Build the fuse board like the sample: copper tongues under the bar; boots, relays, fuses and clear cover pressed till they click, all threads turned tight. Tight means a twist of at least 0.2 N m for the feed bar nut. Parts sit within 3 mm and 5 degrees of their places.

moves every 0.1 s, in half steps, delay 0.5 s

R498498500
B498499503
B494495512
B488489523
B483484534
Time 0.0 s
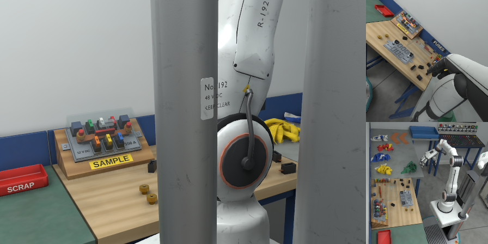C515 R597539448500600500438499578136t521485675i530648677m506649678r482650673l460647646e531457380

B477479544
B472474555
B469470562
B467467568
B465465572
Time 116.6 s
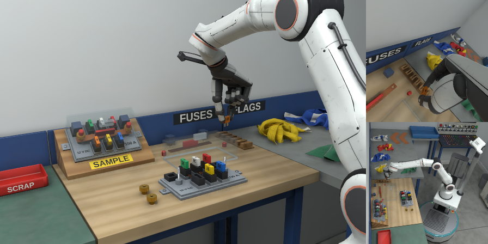C515 R533575543500600500565500576010t521545676i522589678m510563589r485560580l469560572e556496423

R468488394498452500500
R466488396498454502500
R466488396496454503500
R466488394496452501500
R466492396496454501500
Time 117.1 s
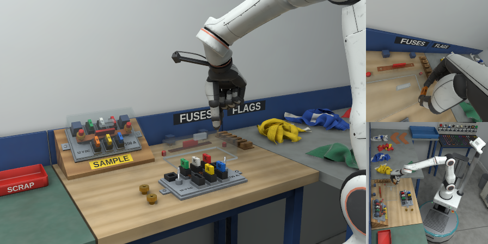C515 R523572514500600501525500597010t521545676i522589678m510563589r485560580l469560572e566482395

R467500400496456501500
R470520409496458501500
R474540425496464501500
R482556450496478503500
R492560475496490503500
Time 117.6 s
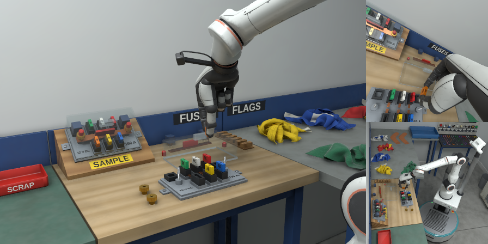C515 R513569486500600501480499598010t521545676i522589678m510563589r485560580l469560572e579478372

R497548492
R498530498
R500512500
hold
hold
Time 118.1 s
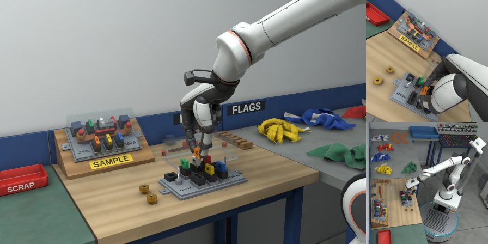C515 R507578466500600501452499588010t521545676i522589678m510563589r485560580l469560572e587480362

hold
hold
hold
R500500502
hold
hold
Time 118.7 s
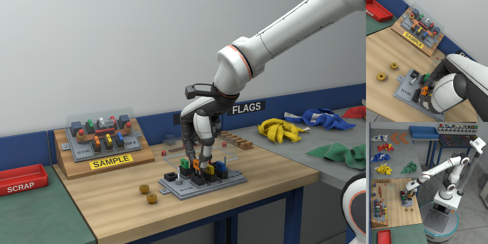C515 R506584465499600500451500587010t521545676i522589678m510563589r485560580l469560572e586479364

R500500498
R500504498500502498500
R500508498
R500514498500502498500
R500518498
R500520498
R500518500
hold
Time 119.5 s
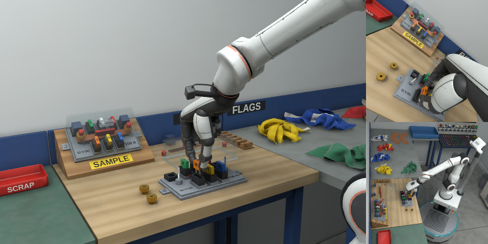C515 R506585465500600499452501588010t521545676i522589678m510563589r485560580l469560572e585479364

R502508500
hold
hold
R502502498t501510497i501490497m500501500
Rt500504499i500497499
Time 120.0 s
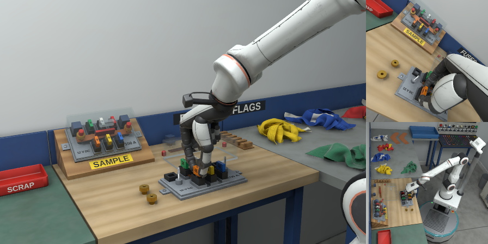C515 R506589465501600500453501588010t521545676i522589677m510563589r485560580l469560572e584479366

R503500493t500499500i500501500m500499500
R505498491t500499500m500499500
R505490493t500497500i500501500
R502476498t500497500i500501500
R497454505t500493500i500505500m500500503r500499502l500499502
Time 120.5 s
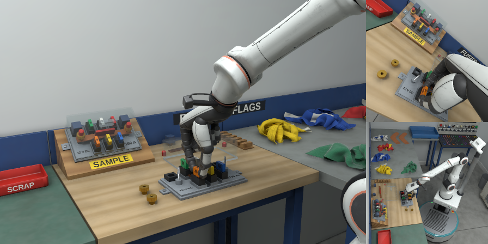C515 R506589465500600500453501588010t521545676i522590678m510563589r485560580l469560572e584479366

R492438515t500488500i500512500m500499506r501496504
R476438542502498498500t500484500i500516500m499501510r500498508l501497507
R461454563501496496500t500483500i500517500m499500509l501499504
R464498556i500510500m499500509r500500505l501498507
R479538534502498500500m500499506r500500503l501499506
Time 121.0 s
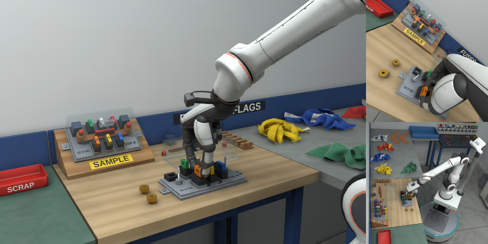C515 R507587464500600500453501588014t521542676i522592678m510563589r485560580l469560572e586479364

R492546513r500500503l501498504
R498530502m500500502r500500503l500500502
R502514498r500500503l500500502
Rr500500503
hold
